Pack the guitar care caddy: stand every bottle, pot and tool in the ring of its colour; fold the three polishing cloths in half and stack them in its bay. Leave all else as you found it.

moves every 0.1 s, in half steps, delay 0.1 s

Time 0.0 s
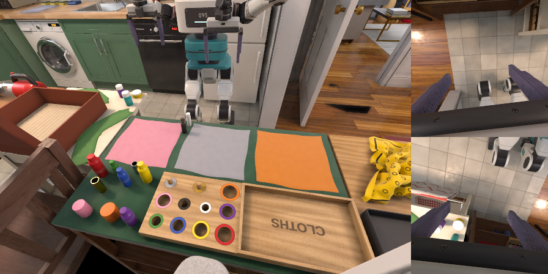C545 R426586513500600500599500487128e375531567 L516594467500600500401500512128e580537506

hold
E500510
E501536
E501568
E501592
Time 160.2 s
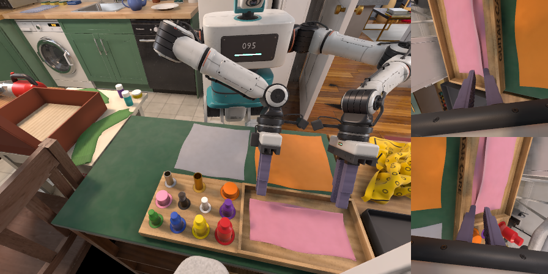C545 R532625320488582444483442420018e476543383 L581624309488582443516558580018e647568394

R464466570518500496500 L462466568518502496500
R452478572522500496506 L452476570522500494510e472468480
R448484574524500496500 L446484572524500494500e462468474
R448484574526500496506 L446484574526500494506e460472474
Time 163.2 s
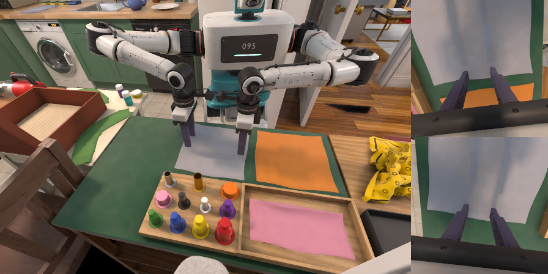C545 R479634380500600500475500403048e414549416 L527634368500600500525500597048e602565377

R500516500500500500496 L500516500500500500497
R500510500 L500510500
Le498494500
L500502500
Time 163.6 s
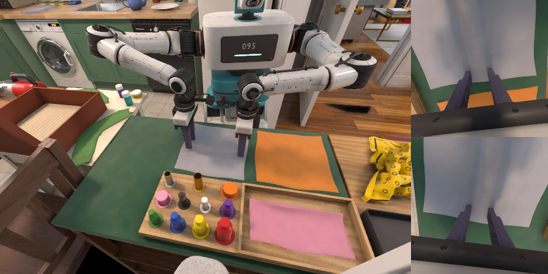C545 R479638381500600500475500403036e415550414 L527638368500600500525500597036e601567377

hold
R500500500
hold
R500502500 L500502500
R500504500 L500504500
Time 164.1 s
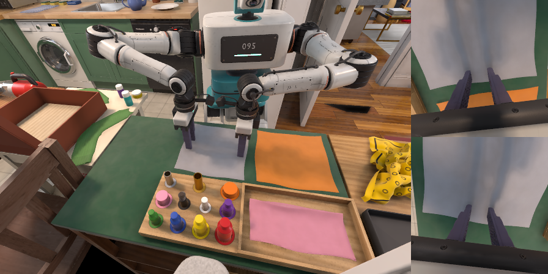C545 R479638380500600500475500403036e415550414 L527638368500600500525500597036e601566377

R500506500 L500506500
R500506500 L500508500
R500506500 L500508500
R500508500 L500508500
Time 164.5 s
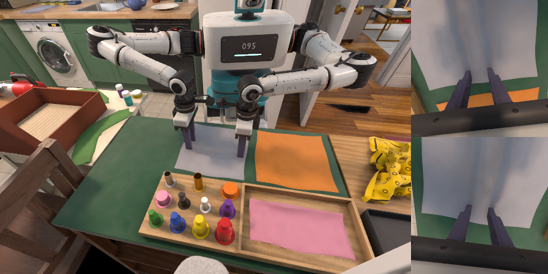C545 R479639380500600500475500403036e415551414 L527639368500600500525500597036e601567377

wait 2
R500508500500502500496 L500508500500500500496
R500506500
hold
L500506500
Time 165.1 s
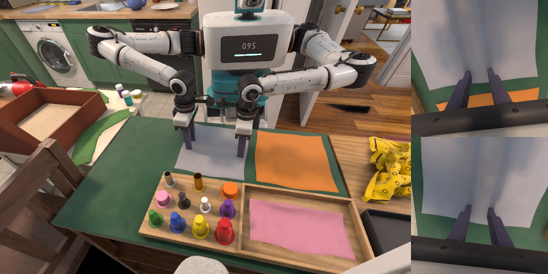C545 R479639380499600500475500403036e415551414 L527639368500600500525500597036e601567377

hold
hold
R500506500500500500495 L500506500500500500495
hold
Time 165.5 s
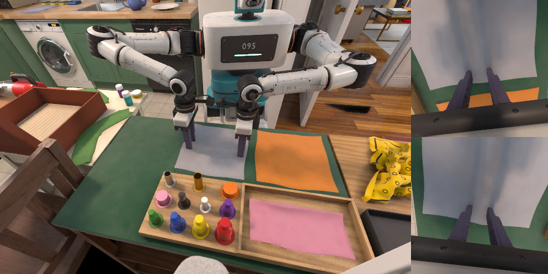C545 R479639380500600500474500403028e415551414 L527639368500600500525500597028e601567377

hold
hold
R500506500500500500496 L500508500502500500496
hold
L500506500
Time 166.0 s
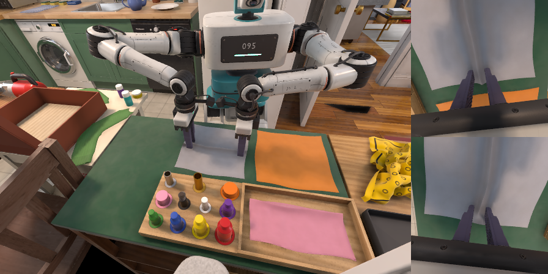C545 R479639380499600500474500403025e415551414 L527639368500600500525500597025e601567377

hold
R498506500502500500495 L500508500500500500495
hold
R498506500500500500500 L502506500
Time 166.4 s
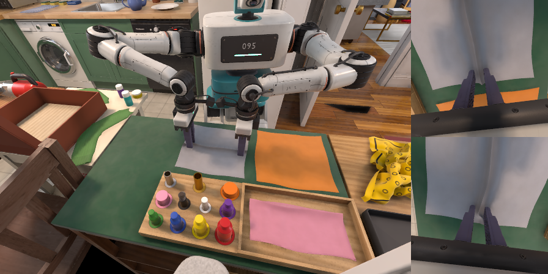C545 R479639380500600500474500403020e415551414 L527639368500600500525500597020e601567377

hold
R498506500500500500496 L502508500500500500496
hold
R500508500
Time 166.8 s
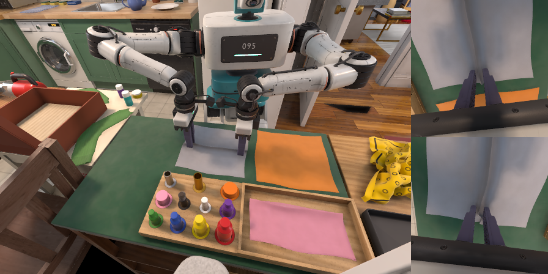C545 R479639380500600500475500403017e415551414 L527639368500600500525500597016e601567377

hold
R498508500500500500495 L500506500502500500496
hold
L500508500
R498506500
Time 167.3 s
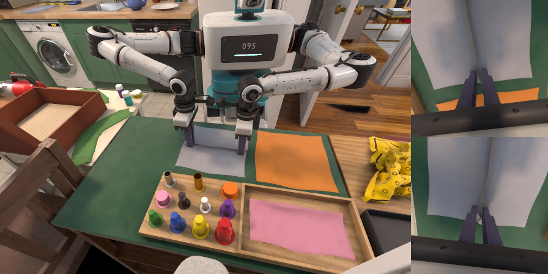C545 R479639380500600500474500403013e415551414 L527639368500600500525500597013e601567377

R500506500502500500495 L500506500500500500495
R500508500
R498508500500500500497 L502506500500500500497
hold
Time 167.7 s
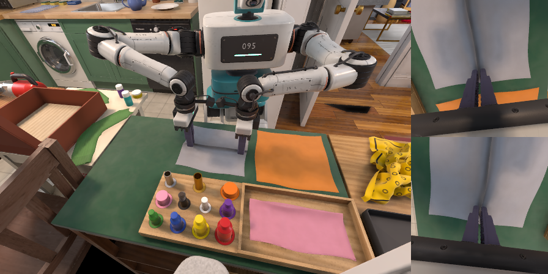C545 R479639380500600500475500403003e415551414 L527639368500600500525500597003e601567377

R498506502
hold
R498508500500500500497 L500508500500500500497
hold
L502506500
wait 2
R498502502 L502502500
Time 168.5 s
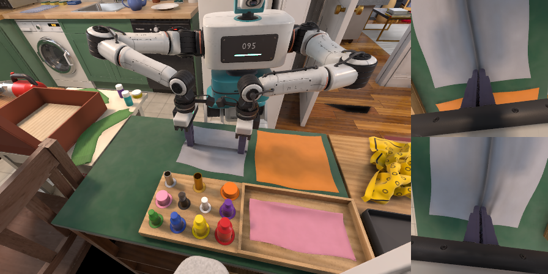C545 R479639380500600500475500403003e415551414 L527639368499600500525500597003e602567377

R498498502502498500500 L502496498
R498486502 L502484498
R498472500500500500500 L502472500
R498462500 L502462500500502498500
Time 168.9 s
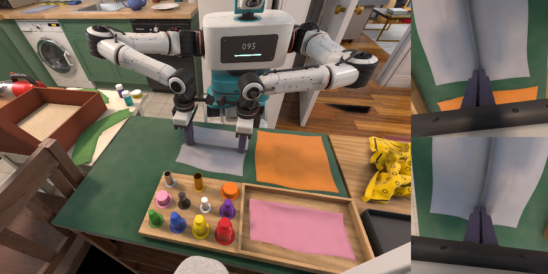C545 R479636381500600500475500403003e414551415 L527636368499600500525500597002e602566377

R500454500 L502454500
R500450500 L500450500
R498450500 L500450500
R498452500 L500450500
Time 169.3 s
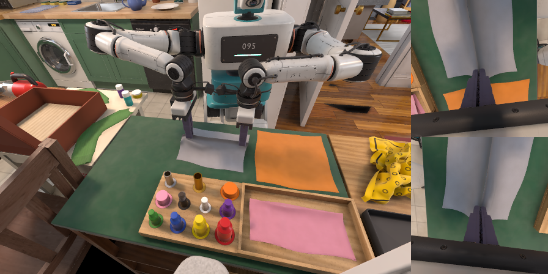C545 R479626381500600500475500403003e414548417 L527626368500600500526500597002e602562377

R498452500 L500450500
R500450500e504476508 L502450500
R500450500 L502452500
R500452500 L500452500e496470506
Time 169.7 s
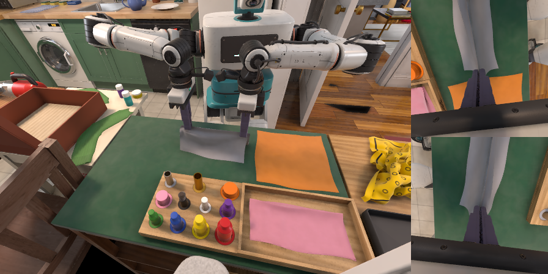C545 R479615381500600500475500403003e414544419 L527615368500600500526500597002e601556378

R498452500 L500452500e494470506
R498450500 L502450500e496472506
R500452500 L502450500e496474506
R500460500 L502460500e496478506
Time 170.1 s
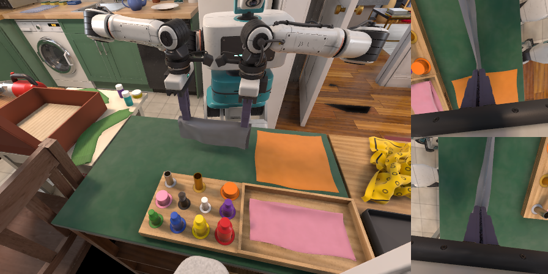C545 R478604381500600500475500403003e415540421 L527604368500600500526500597002e600550379

R498468500 L500470498
R498480500 L500478500
R500488500 L500486500
hold
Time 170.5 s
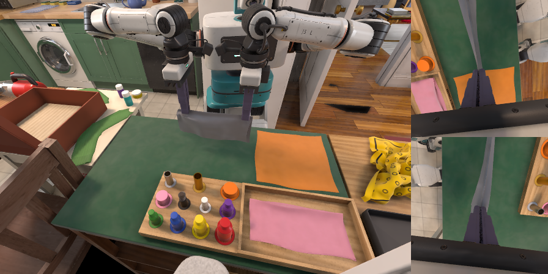C545 R478598381500600500475500403003e415538421 L527598368500600500526500597002e599546380

hold
hold
hold
hold
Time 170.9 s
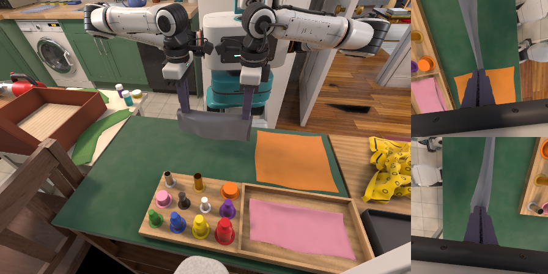C545 R479597381500600500475500403003e416537421 L527597368500600500526500597002e599546380

hold
hold
hold
hold
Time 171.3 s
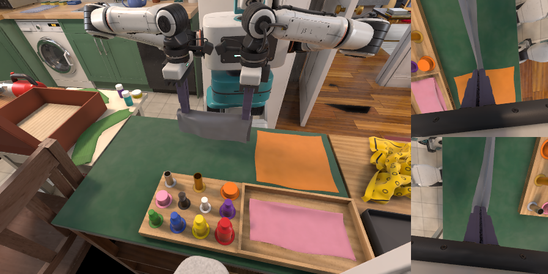C545 R479598381500600500475500403003e416537421 L527597368500600500526500597002e599546380

hold
hold
hold
R504498496 L506500496
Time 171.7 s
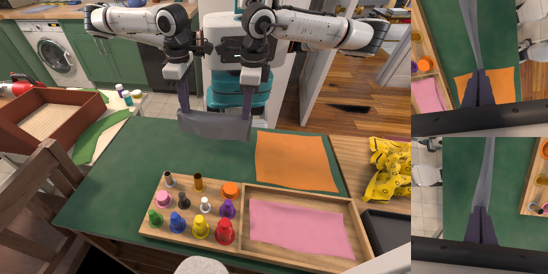C545 R479598381500600500475500403003e416537421 L527597368500600500526500597002e599546380

R512498492500502502500 L514500492500498500500
R526500486498502502500 L528500486498498502500
R538500478496500502500 L540498480496498502500
R550498470494498502500 L552498472494500500500
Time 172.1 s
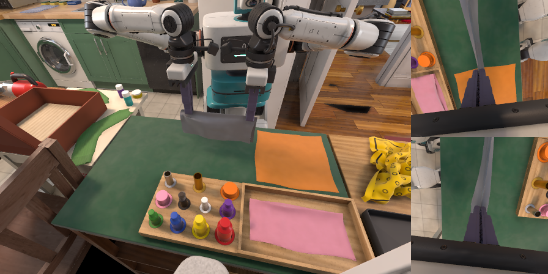C545 R483597378499600499475499403003e418536418 L531597366499600499525501597002e602547380

R560498464492498502500e550470462 L562498466492500500500
R566498460490498502500e556470462 L568498464492498502500
R568496460490500502500e560476462 L570496462492498502500
R566498460492500500500e560482462 L568498462492498500500
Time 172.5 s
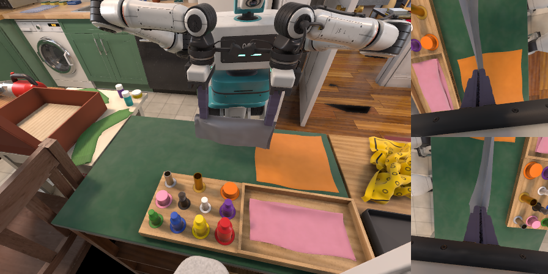C545 R496597370497600494476493403003e429530410 L545597358497600494524507597002e615548382

R566498460492498500500e560484466 L566498464492498500500
R566498460490498502500 L568498464492498500500
R568498460490498502500 L568498462492498500500
R568498460492498502500 L568498462492498500500
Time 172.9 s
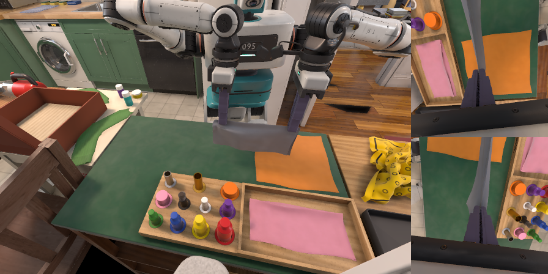C545 R510596361496599488477487404003e443526402 L559596350496599488523513597002e627550385

R566498460492498502500 L566498462492498500500e546502524
R564498458490498500500 L566498460490498500500
R562498454488498500500 L564496458490498500500
R554500446488500502500 L556500450490500502500
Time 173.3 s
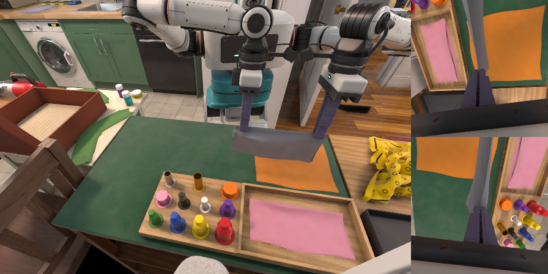C545 R525596352496598482478481404003e457525395 L574596341496598481521519596002e637551390

R548500440488500502500 L548500442488500502500
R536500432486498502500 L536502434486498502500
R522502426484498502500 L524502428484498502500
R510504422484500502500 L512504426484500502500
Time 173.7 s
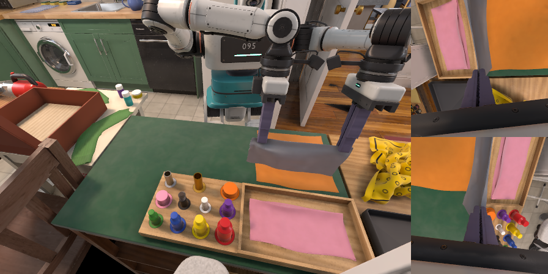C545 R534596338494596474479473406003e470527391 L583596327493596473520528594002e641554392

R500506422484500504500e528510494 L502502424484500502500e484502488
R492504422482500504500 L492504424484498502500e478500486
R486502422482500504500 L486504424482498502500
R482504422484500504500 L484504424482500502500
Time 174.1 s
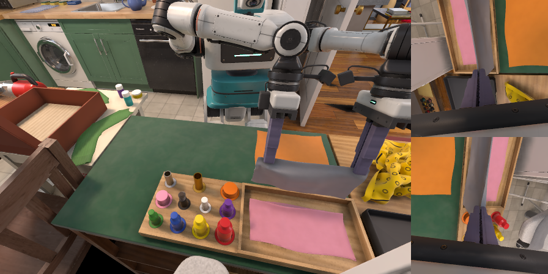C545 R534597322491592463480462410003e477530389 L583597311492593463519538591002e638555390

R482506422484500502500 L484504424484500502500
R482506424484500502500 L484504426484500504500
R484504428486500504500 L484504432486500504500
R486502436486500504500 L488504438486500502500
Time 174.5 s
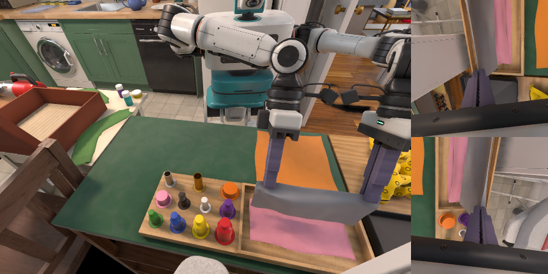C545 R530598305490588453481452414003e480535387 L579598295489588453518548586002e631557385

R486502444488500504500 L488502444488500502500
R488502452490500502500 L488500454490500502500
R490502458490500502500 L490502460490498502500
R492502466492500502500 L492502468492498500500
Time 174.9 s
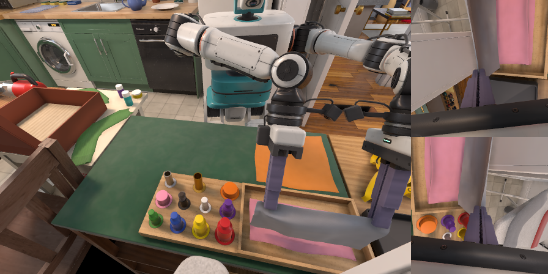C545 R528599294488584447482446418003e484540385 L577599284488584447518554582002e623559382

R492502474494500502500 L494500476494500500500
R494500484 L496500484
R496500490498500500500 L498500490496500500500
R498500494498500500500
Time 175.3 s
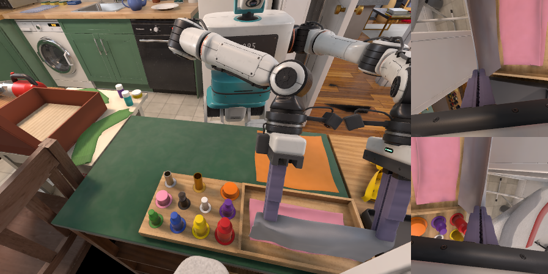C545 R526599289488582444483443420003e486542384 L575599279488582444517557580002e620560381

L500500498
hold
hold
hold
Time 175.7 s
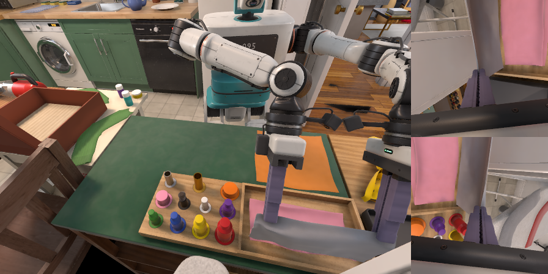C545 R526599289488582444483442420003e486543384 L575599278488582443517558580002e619560381

hold
hold
hold
hold
